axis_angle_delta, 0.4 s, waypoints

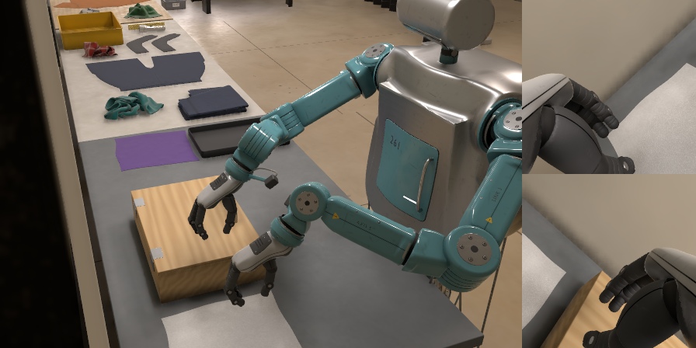R 591 -52 1017, 2 0 -100, 100 -7 2, 36, tips 15 21 124, 21 72 125, 4 72 126. L 597 172 1017, 1 0 -100, -100 7 -2, 36, tips 15 -22 124, 21 -72 125, 4 -72 126. Base. Camera 915 938 1736, -35 -80 -48, -91 40 0

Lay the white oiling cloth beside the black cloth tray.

right position: -0.1 -0.1 0.1; rotation: 0.79 -0.61 0.04 0.1; gripper: 3.6; thumb: 0.0 0.0 0.0; index: 0.0 -0.1 0.0; middle: 0.0 0.1 0.0
left position: -0.1 -0.1 0.0; rotation: 0.82 -0.57 -0.07 0.1; gripper: 3.6; thumb: 0.0 0.0 0.0; index: 0.0 0.0 0.0; middle: 0.0 0.0 0.0
base: 0.6 5.8 1.0
